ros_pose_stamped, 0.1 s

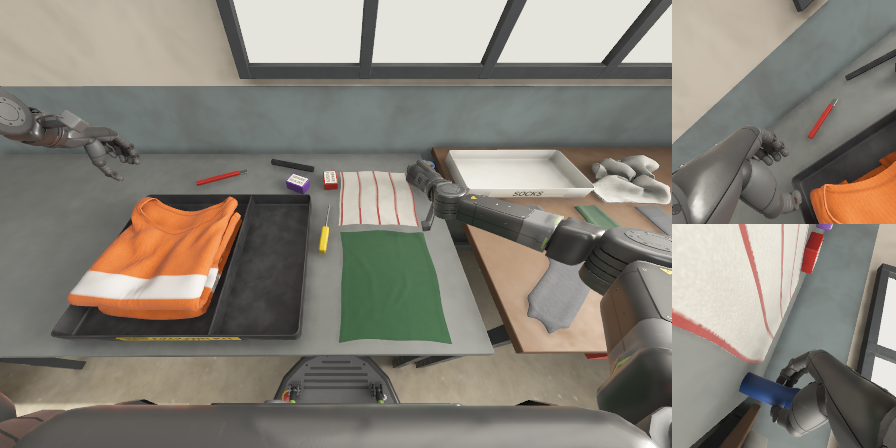R 677 -292 63, 76 -53 -38, 57 82 0, 26, tips 15 26 124, 23 67 125, 7 67 125, -10 43 56, -22 42 51. L 547 533 194, 0 0 -100, -100 0 0, 50, tips 15 -14 124, 21 -79 126, 4 -80 125, -12 -80 121, -28 -82 109. Base. Head 0 50. Camera 94 2 561, 60 0 -80, 0 -100 0
right_pose: {position: {x: 0.6768, y: -0.2924, z: 0.0632}, orientation: {x: 0.250, y: 0.791, z: -0.167, w: 0.533}}
right_gripper: {position: 0.0258}
right_thumb: {thumb_x: 0.0147, thumb_y: 0.0264, thumb_z: 0.1239}
right_index: {index_x: 0.0234, index_y: 0.0672, index_z: 0.1249}
right_middle: {middle_x: 0.0066, middle_y: 0.0671, middle_z: 0.1248}
right_ring: {ring_x: -0.0102, ring_y: 0.0426, ring_z: 0.0557}
right_little: {little_x: -0.0220, little_y: 0.0417, little_z: 0.0511}
left_pose: {position: {x: 0.5465, y: 0.5329, z: 0.1937}, orientation: {x: -0.707, y: 0.707, z: -0.001, w: 0.002}}
left_gripper: {position: 0.0504}
left_thumb: {thumb_x: 0.0148, thumb_y: -0.0140, thumb_z: 0.1242}
left_index: {index_x: 0.0210, index_y: -0.0791, index_z: 0.1258}
left_middle: {middle_x: 0.0041, middle_y: -0.0798, middle_z: 0.1253}
left_ring: {ring_x: -0.0122, ring_y: -0.0800, ring_z: 0.1214}
left_little: {little_x: -0.0276, little_y: -0.0818, little_z: 0.1088}
base: {forward: 0.0000, left: 0.0000, turn_left: 0.000}
head: {pan: 0.002, tilt: 0.874}

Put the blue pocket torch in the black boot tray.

right_pose: {position: {x: 0.6766, y: -0.2923, z: 0.0632}, orientation: {x: 0.250, y: 0.791, z: -0.167, w: 0.533}}
right_gripper: {position: 0.0108}
right_thumb: {thumb_x: 0.0181, thumb_y: 0.0526, thumb_z: 0.1150}
right_index: {index_x: 0.0217, index_y: 0.0534, index_z: 0.1208}
right_middle: {middle_x: 0.0060, middle_y: 0.0541, middle_z: 0.1197}
right_ring: {ring_x: -0.0102, ring_y: 0.0435, ring_z: 0.0553}
right_little: {little_x: -0.0217, little_y: 0.0420, little_z: 0.0512}
left_thumb: {thumb_x: 0.0149, thumb_y: -0.0140, thumb_z: 0.1242}
left_index: {index_x: 0.0210, index_y: -0.0796, index_z: 0.1260}
left_middle: {middle_x: 0.0041, middle_y: -0.0802, middle_z: 0.1253}
left_ring: {ring_x: -0.0121, ring_y: -0.0801, ring_z: 0.1214}
left_little: {little_x: -0.0275, little_y: -0.0818, little_z: 0.1088}
base: {forward: -0.0001, left: 0.0002, turn_left: 0.000}
